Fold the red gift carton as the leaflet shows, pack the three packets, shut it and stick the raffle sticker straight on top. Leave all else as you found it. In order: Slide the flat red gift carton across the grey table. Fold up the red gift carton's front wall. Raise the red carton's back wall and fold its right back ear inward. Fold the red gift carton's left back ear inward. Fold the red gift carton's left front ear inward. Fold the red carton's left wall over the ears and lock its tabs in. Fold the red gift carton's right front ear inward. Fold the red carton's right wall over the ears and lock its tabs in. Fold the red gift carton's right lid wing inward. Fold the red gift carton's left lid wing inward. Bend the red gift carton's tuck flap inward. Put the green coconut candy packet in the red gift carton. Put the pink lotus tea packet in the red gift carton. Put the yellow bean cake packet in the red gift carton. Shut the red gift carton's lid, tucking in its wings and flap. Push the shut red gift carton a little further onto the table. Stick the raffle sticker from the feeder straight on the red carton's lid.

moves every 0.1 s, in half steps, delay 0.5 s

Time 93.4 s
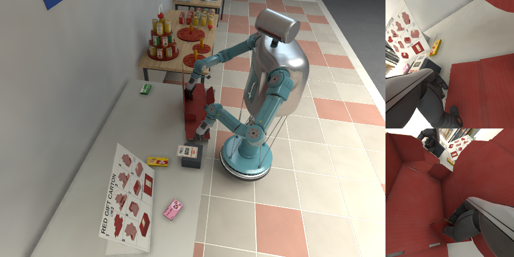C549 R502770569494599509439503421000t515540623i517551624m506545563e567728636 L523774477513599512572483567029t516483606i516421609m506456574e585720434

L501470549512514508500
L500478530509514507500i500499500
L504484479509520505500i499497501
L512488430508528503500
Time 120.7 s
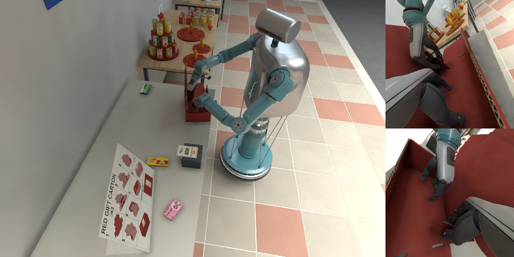C549 R503772569494599509439503421003t514532624i517557625m507545563e568729636 L514780538499600501547501412043t515494624i515417626m506456574e574735465

R506438510t501496500m500500502 Lt500495500
R525430524498496496500t501496500i500503500m500500502 Li499493500
R545442540498490490500t500499500i500503499 Lt500495501
R562456555496486486500i500505499m500500502
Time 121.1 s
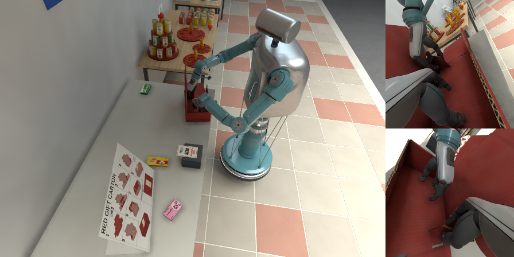C549 R503770569494599509439503421016t515524624i515566626m507543571e568729636 L514780537499600501547501412043t515494624i515415625m506456574e574735464

R570466560496484484500t499501500 Lt500495501
R556480546498486486500t499500500i500503500
R530490526 Lt500489500i501507500m500500499
R510498509 Lt501482499i502517500m500500497
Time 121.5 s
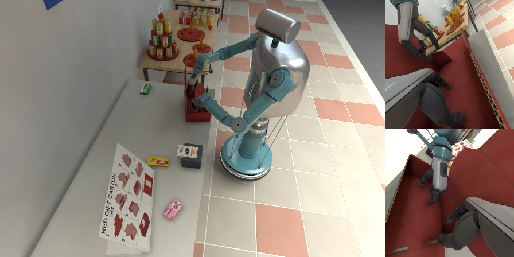C549 R509758573496600508442504419021t516520624i515569626m507543573e568725643 L514780537499600500547501412044t515493624i515413625m506456574e574735464

Lt501475498i502523499
R498502501 Lt501476498m500500497
Lt500485499i501516499m500500497
Lt500495500i500505500m500500497
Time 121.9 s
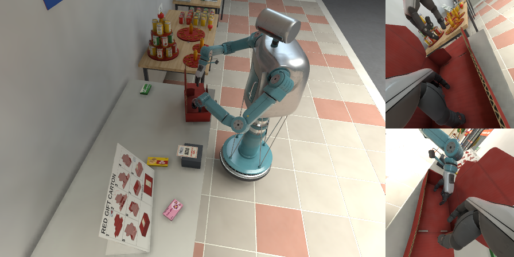C549 R520753582503600506450507414022t515521624i515573625m507543574e574721653 L514780538499600500548500412046t515494624i514409625m506456574e574735465

Lt500501500i500498500m500500497
Lt500504500i500495500m500500497
Rt500496501i500505501 Lm500500497
Rt499486502i499516502 Lt500504501m500500497
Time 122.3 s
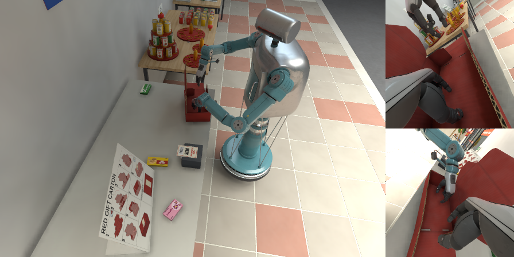C549 R521753583504600506450507414022t515521624i515573625m507543574e574721654 L514780538499600500548501412027t516482624i516425625m507456570e574735465

Rt500475501i500526500 Lm500499498
Rt500472498i500525498
Rt501480497i501517497
hold
hold
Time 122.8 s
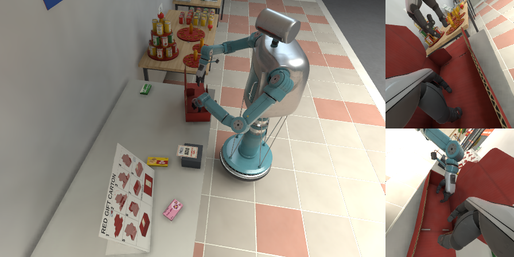C549 R521753583504600506450507414030t515516625i515579626m507543574e574721654 L514780538499600500548501412026t516482623i516425624m507456565e574735465

hold
R503504501499502498500t500502501i500498501 L505530496t500505501i500495501
R506506504499504498500t500505502i500495502 L505532496t500507501i500493501m500500501
R509508507500506500500t500501500i500498500 Lt500508501i500492501m500501503
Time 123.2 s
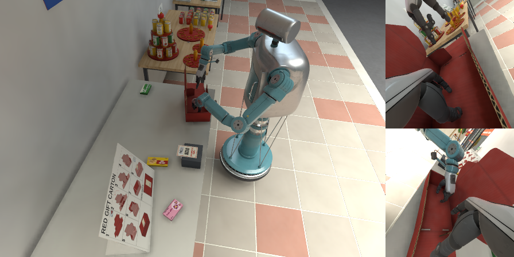C549 R521753583504600506450507414070t515489623i515605624m507543574e574721654 L514780538499600500548500412026t516481623i516425624m507455564e574735465

R509508507502506499500t500505501i500496501 L507534495t499508501i499491501m500501504
R509508507502506499500t500505501i500497501 Lt499509501m500501504
R509510505502506499500t500513503i500490502m500500497 Li499490501m500500503
R509510505500506500500t500504500i500501499m499500500 Lm500500503
R509508505499506498500i500499498 Lt500509501
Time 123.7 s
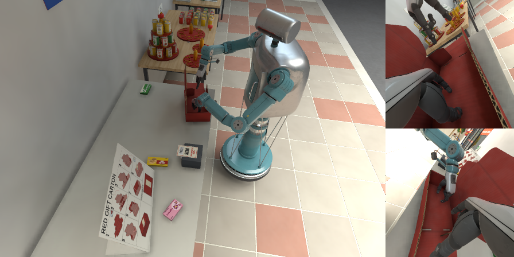C549 R522753583505600506448507415066t516491624i515602625m507543574e575721655 L514780538499600500548501412027t516482624i516425625m507455565e574735465

R509508507501506497500i500503498m500500502 Lm500500502
R509508507502506499500t499501499i499499499 Lm500500502
R509508505502506499500t499503500i499495499 Lt500510501
R509508505500506500500t500504500i500495499
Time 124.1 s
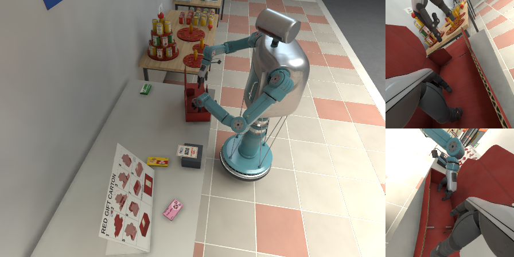C549 R525755584505600506444508418052t516500626i516592627m506543572e578722657 L514780538499600501548501412027t516482624i515424625m506456570e574735465

R509508507499506498500t500504499i500494495
R509508507501506497500t500504497i500495492 Li500491500
R509508505502506499500t500504495i500496492 Lm500500501
R510510504502506499500t500505493i500496492
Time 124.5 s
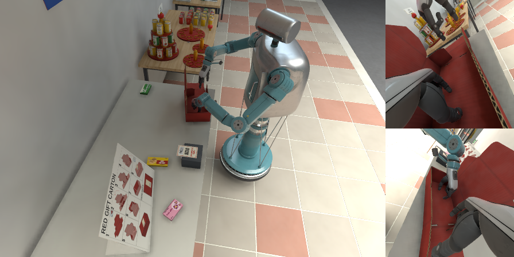C549 R527756586505600507441509420054t515499625i515594625m506543574e580722658 L514780538499600501548501412028t516482624i515424625m506456572e574735465

R510508504500506500500t500504494i500497494
R509508505500506500500t500505491i501495493
R509508505502506499500t500505491i501497494
R509510505502506499500t500505492i501496496
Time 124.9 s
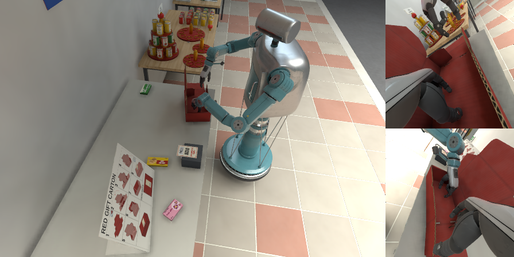C549 R530757587507600507437509423044t515505623i515585619m506543574e582723660 L514780538499600501548501412029t516483624i515421625m506456572e574735465

R507516506500506500500t500505494
R506528504499504498500t500501501
R499554503t500505500i500495499m500500498
R488572498t501502499i500499500m499500500
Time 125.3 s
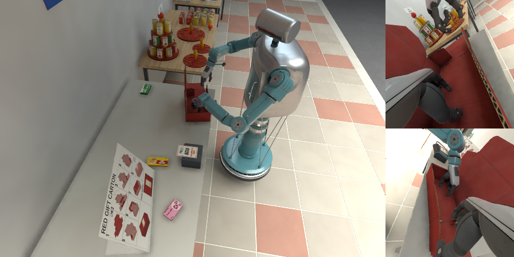C549 R532759588507600507434510426035t516511614i516579610m506543574e585723661 L514780538499600500548501412030t516483624i515420625m506456573e574735465

R460556493498486501500t500502498i500498499m500500499
R430526483497474503500i500502500m500500501
R421504466493470505500t500499499
R431496449493476505500
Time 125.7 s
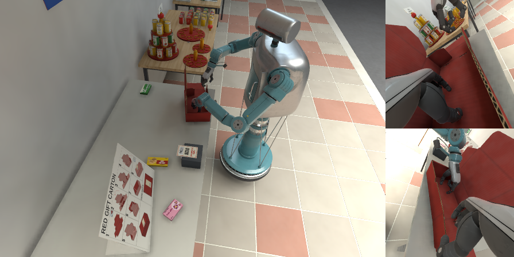C549 R534765589508599507431510428029t515516609i516576607m506543574e588724662 L514780538499600500548501412030t516483624i515419625m506456573e574735465

R449496445495498504500i500501501
R466498449501522502500
R480502456504534498500
R489502459505538496500
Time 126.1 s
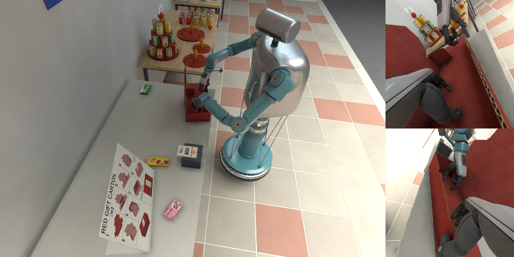C549 R523772586505600506442508419027t516517607i516575607m506543574e582727655 L514780538499600500548501412030t516483624i515419625m506456573e574735465

R499504461506540493500
R507504465508540492500
R513506469507538491500
R519506473505538491500t500501500
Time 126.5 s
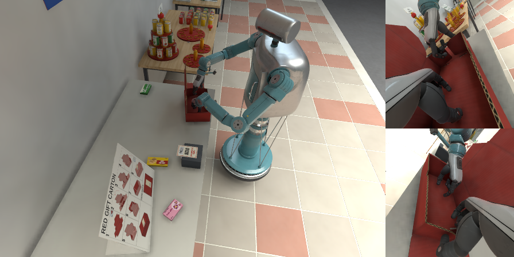C549 R516772576504600504438506422028t516517607i516576608m506543574e575730645 L514780538499600500548501412030t516483624i515420625m506456573e574735465

R525506477505538491500
R522500484504538494500
R489478511501528502500t502500500
R455454538498518510500
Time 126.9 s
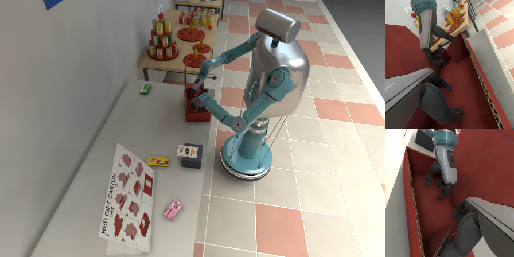C549 R517772568512599507417513445028t515517606i516576608m506543574e573734636 L514780538499600500548501412030t516483624i515420625m506456573e574735465

R444440558496518512500t502498500
R459442563497524508500e491474536
R484460565499530503500t500499500
R502480566501534497500
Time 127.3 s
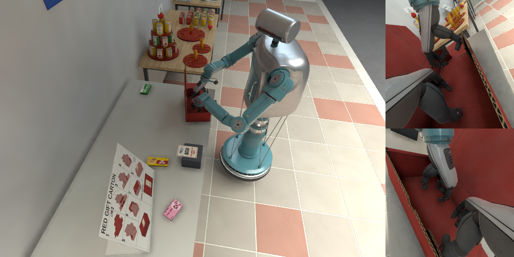C549 R521772565517598505408518466025t514519606i516576608m506543574e574737631 L514780538499600500548501412030t516483624i516420625m506456573e574735465

R511492567501538493500t499500500
R513494568501540491500
R513498568501538491500
R512504571501538493500
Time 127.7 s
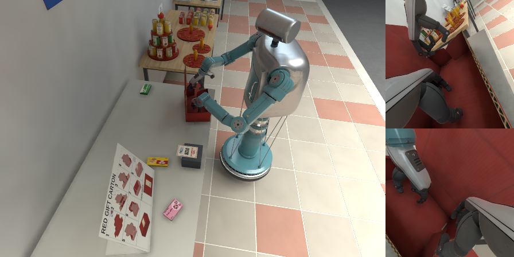C549 R512760579510599501402510484027t517517606i516576608m506543574e572732638 L514780538499600500548501412030t516483624i516419625m506456573e574735465

R508516572500540496500
R505528574500540496500
R501540575501540497500
R497546577502538499500
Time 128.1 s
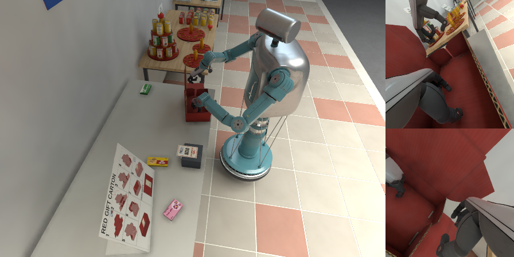C549 R515758591514599498401515508027t516518606i516576608m506543574e576732643 L514780538499600500548501412030t516483624i516419625m506456573e574735465

R496548573502536499500
R496542564502532499500
R497526540500520500500
R497512514500508500500
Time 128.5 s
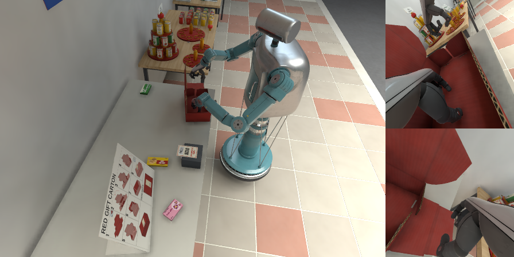C549 R517762606516598493408518535027t516518606i516576608m506543574e583733649 L514780538499600500548501412030t516483624i516419625m506456573e574735465

R498504501
hold
hold
R496522502e502500504 L508536492
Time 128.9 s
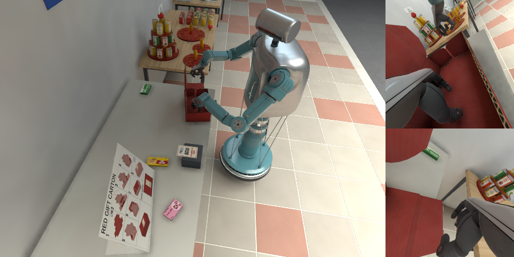C549 R517770620515598490419518556027t516518606i516576608m506543574e589734652 L514780538499600500548501412030t516483624i516419625m506456573e574735465

R496544502
R495554504
R496554502500498500500
R496554500
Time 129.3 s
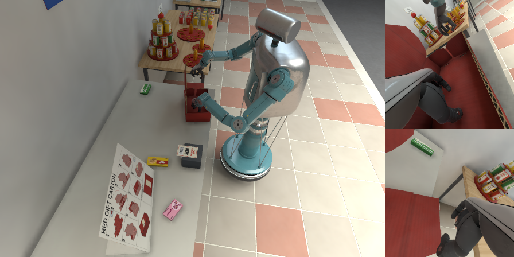C549 R517771621514598489420518558027t516518606i516576608m506543574e589734652 L514780538499600500548501412030t516483624i516419625m506456573e574735465

R498554494
R499534487
R501516482
R501516476
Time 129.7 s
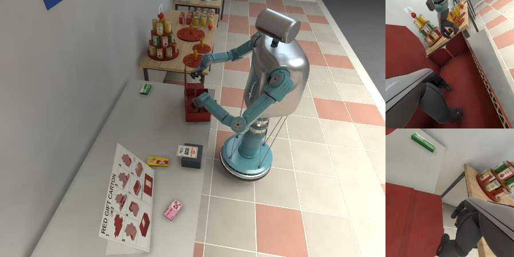C549 R516780622515598489420518557027t516518606i516576608m506543574e591736652 L514780538499600500548501412031t516483624i515419625m506456573e574735465

R502512473t504498501
R502500478t506497502
R502484484t507496502
R498462486t504498501i500499500
